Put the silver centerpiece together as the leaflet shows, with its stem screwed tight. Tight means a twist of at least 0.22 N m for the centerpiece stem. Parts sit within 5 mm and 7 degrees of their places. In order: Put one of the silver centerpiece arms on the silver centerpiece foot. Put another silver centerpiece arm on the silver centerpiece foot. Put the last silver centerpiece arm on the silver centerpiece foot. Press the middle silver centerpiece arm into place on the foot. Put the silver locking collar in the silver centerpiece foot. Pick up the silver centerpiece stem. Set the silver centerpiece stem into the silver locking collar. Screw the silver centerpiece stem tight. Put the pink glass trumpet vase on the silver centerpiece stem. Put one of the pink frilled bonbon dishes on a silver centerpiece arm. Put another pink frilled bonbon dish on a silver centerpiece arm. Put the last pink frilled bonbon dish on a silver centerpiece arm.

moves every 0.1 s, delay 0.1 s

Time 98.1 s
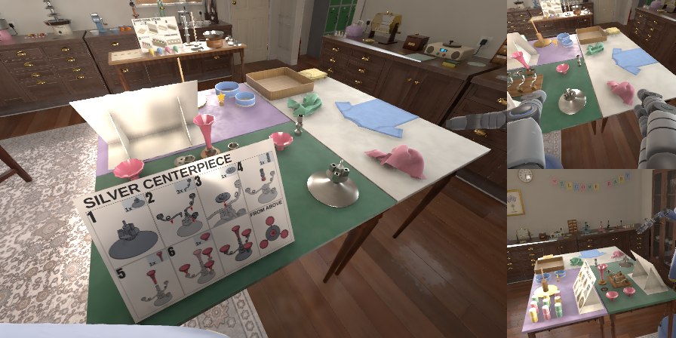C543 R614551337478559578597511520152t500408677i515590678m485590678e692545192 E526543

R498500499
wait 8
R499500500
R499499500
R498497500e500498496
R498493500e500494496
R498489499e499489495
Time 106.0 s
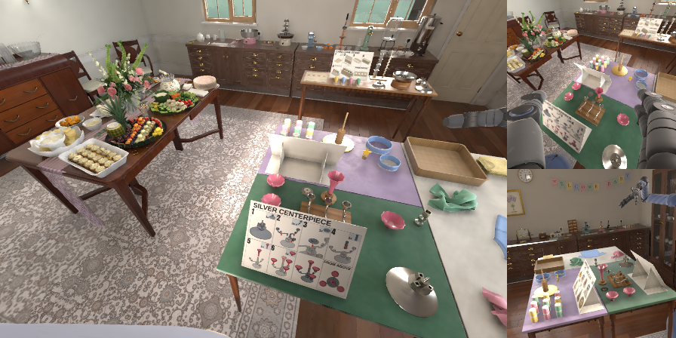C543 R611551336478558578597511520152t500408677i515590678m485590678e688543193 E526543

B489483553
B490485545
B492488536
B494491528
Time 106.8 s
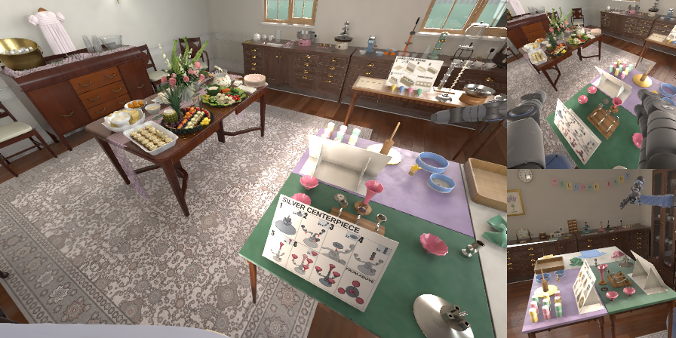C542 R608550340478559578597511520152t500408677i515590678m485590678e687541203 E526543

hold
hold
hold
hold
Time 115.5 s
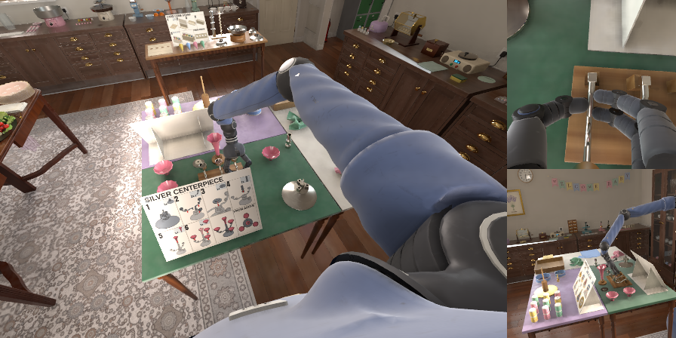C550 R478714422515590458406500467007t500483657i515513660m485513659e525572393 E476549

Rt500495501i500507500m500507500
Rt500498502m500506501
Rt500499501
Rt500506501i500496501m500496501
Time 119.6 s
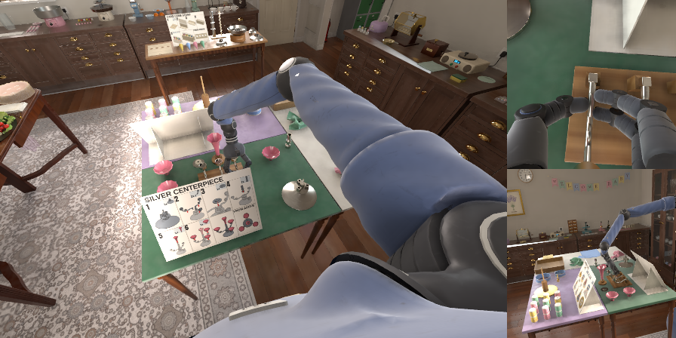C550 R478714422515589458406500466006t500484658i515513660m485512660e525571393 E476549

Rt500516490i500487493m500489493
Rt500514491
Rt500515491i500486493m500488493
Rt500516490m500487493
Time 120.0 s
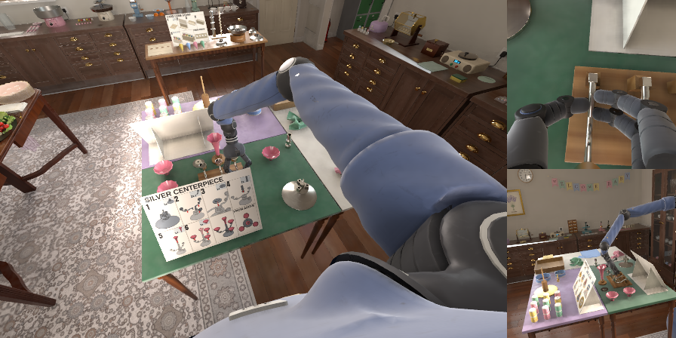C550 R478714422515589458406500466003t500486658i515513660m485512660e525572393 E476549

Ri500485493
Rt500516489i500485492m500486492
hold
R500500498
R500494498501500501500
R500485497503501501500
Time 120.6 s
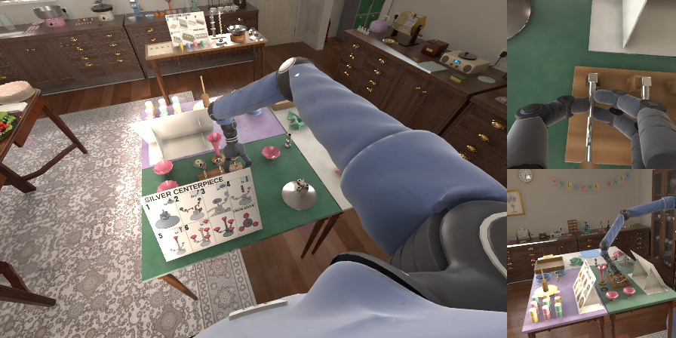C550 R478714422515590458406500466003t500487658i515513660m485512660e527571393 E476549

R504472497503502500500
R509464495503505500500e537473506
R519465492504511499500e554471504
R530468490506517498500e570474502
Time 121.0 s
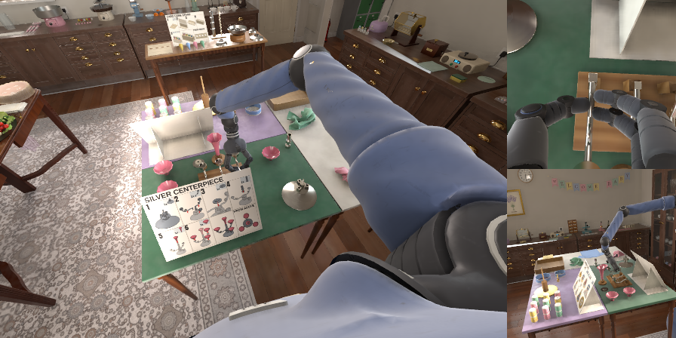C550 R481702421513592462404502472003t500487658i515512660m485512660e542559395 E476549

R536472487506520498500
R537473487506521499500
R539478486506522499500
R540481486505524500500
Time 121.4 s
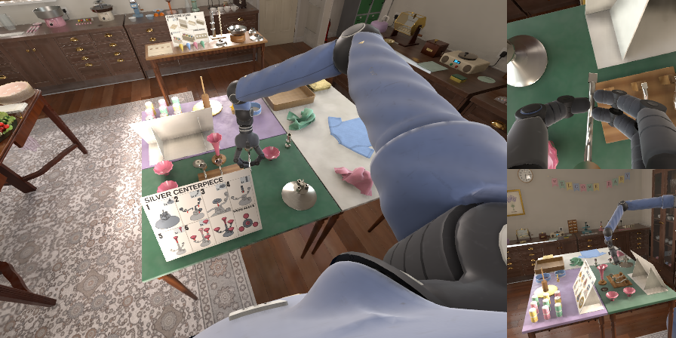C550 R497690416504595469400505503003t500487658i515512660m485512660e574551392 E476549

R541484486505524500500
R543486485504525500500e579498471
R543487484504526501500
R544490484503526502500
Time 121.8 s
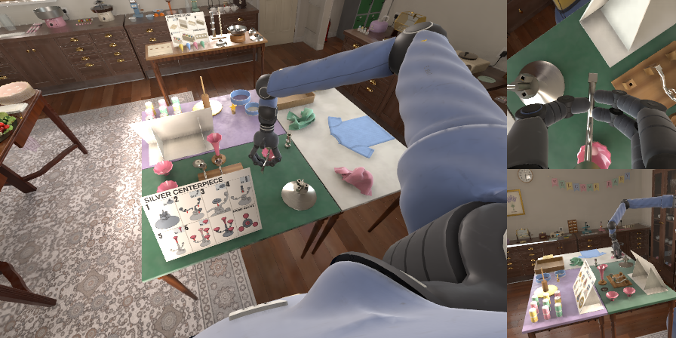C550 R515683410494597477409504540003t500487658i515512660m485512660e606549381 E476549

R546491485503526502500
R546493484502527503500
R545495483501527503500
R545497484501527504500e566506442
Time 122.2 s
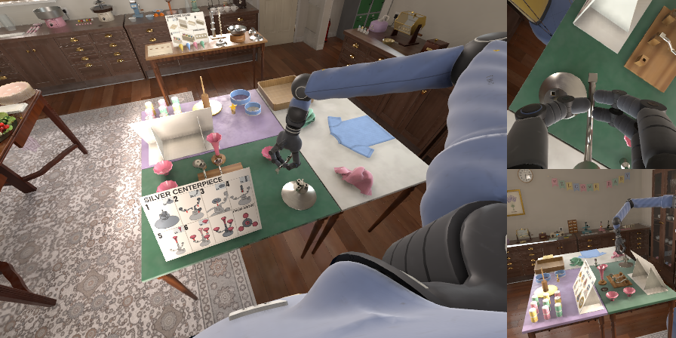C550 R535679404482597486433498574003t500487658i515512660m485512660e635552362 E476549

R545499484500527505500
R545501484499527505500
R548506483498528506500
R549510483498528507500
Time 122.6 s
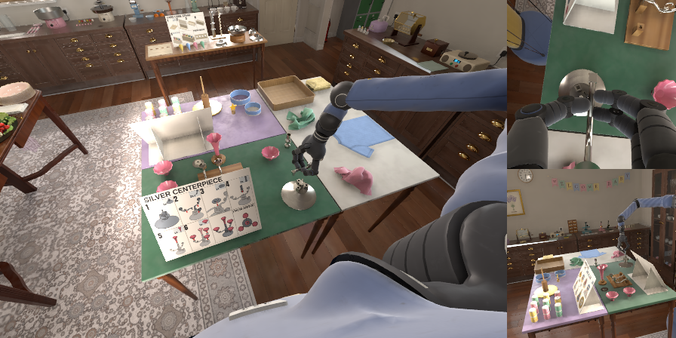C550 R555679398471596496469495595003t500487658i515512660m485512660e658555337 E476549

R549516482497528508500
R546521483497526508500
R536523487497520507500
R520521492498512504500
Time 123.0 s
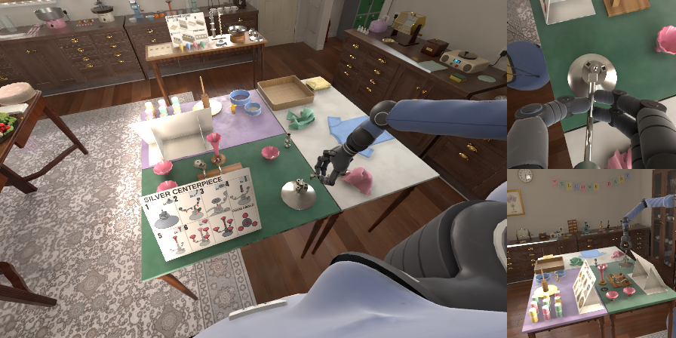C550 R575687392461592505510499599003t500487658i515512660m485512660e671557313 E476549

R507515497499505502500
hold
hold
hold
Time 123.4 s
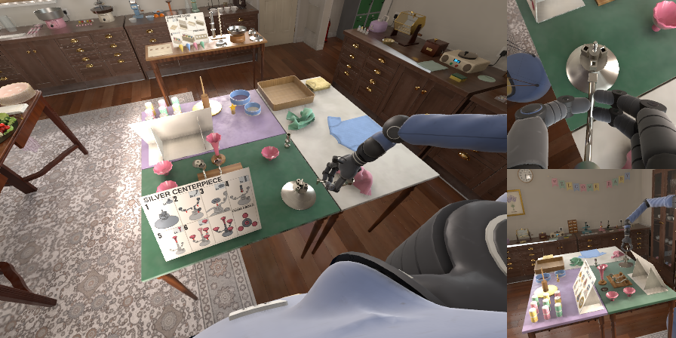C550 R579691391458590507517500598003t500487658i515512660m485512660e672557311 E476549

R499500499500500499500
hold
hold
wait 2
R497500499
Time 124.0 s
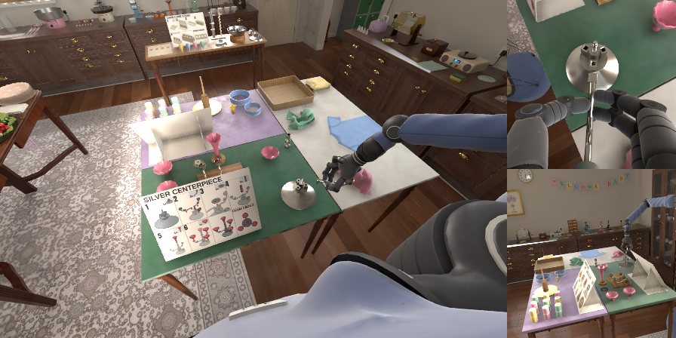C550 R579691391458591507517500598003t500487658i515512660m485512660e672557311 E476549

R497501500
hold
hold
hold
R497500499
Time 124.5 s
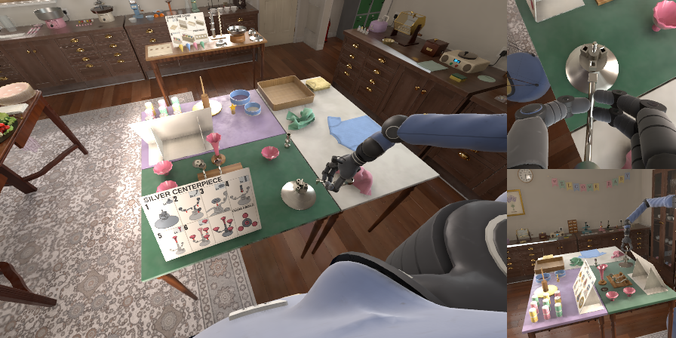C550 R578692391458591507517500598003t500487658i515512660m485512660e672557312 E476549

R495500499
R494500500500500499500
R494501500i500486493m500485491
R493501500499500499500
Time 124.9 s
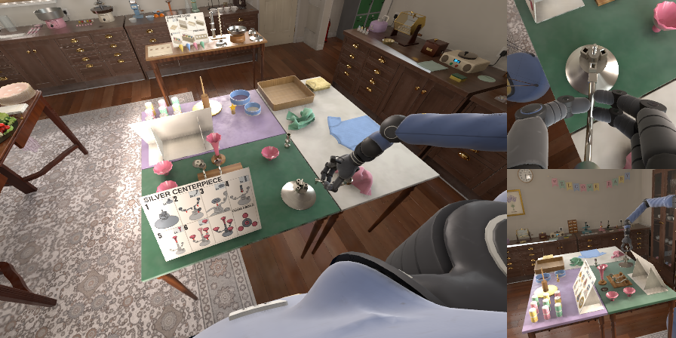C550 R577692391459591507517500598003t500487658i515512660m485512660e671557314 E476549

R493501500499501499500
R494501500499501499500
R494501500
R493501500499500499500
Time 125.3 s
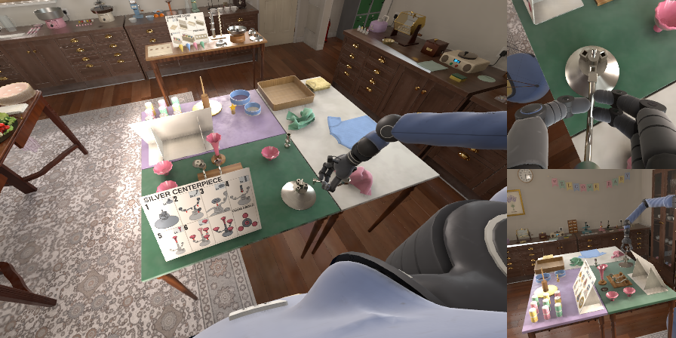C550 R575692392460591506518501598003t500487658i515512660m485512660e670557316 E476549

R493501500
R493501500500500499500
R493501500500500499500
R493500500499501499500
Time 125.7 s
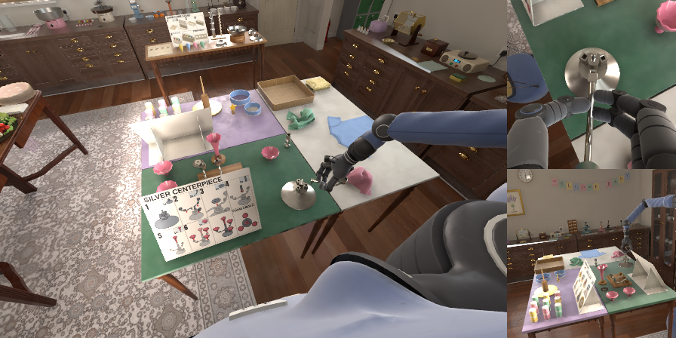C550 R572693392461592506518502598003t500487658i515512660m485512660e669557319 E476549

R493500500
R493501500499500499500
R493501500499500498500
R493501500
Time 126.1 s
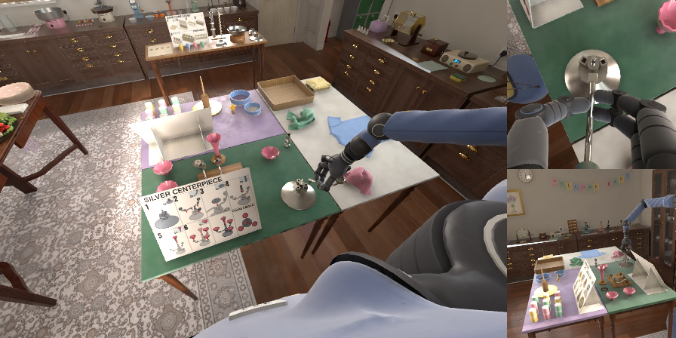C550 R570693392462592505519503598003t500487658i515512660m485512660e667557322 E476549

R494501500
R494502499
R495503499500500499500
R496504499
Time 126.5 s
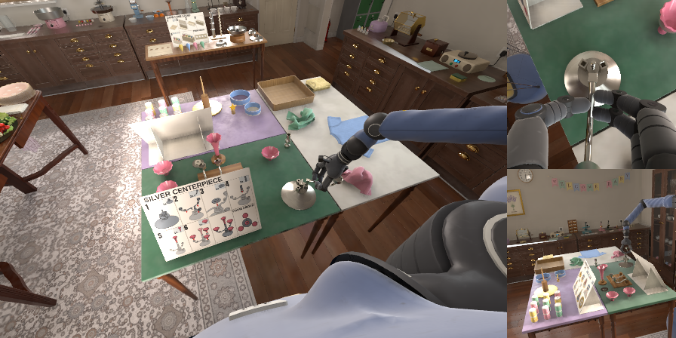C550 R568694393463593505519503598003t500487658i515512660m485512660e666558325 E476549

R498504499
R499504499
R499504499
R499505499
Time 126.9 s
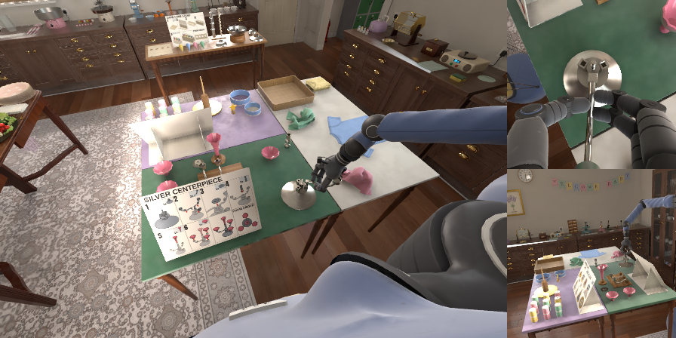C550 R568696393463593505519503598003t500487658i515512660m485512660e665558326 E476549

R499506499
R500499499
R498497499i500487494m500484489
hold
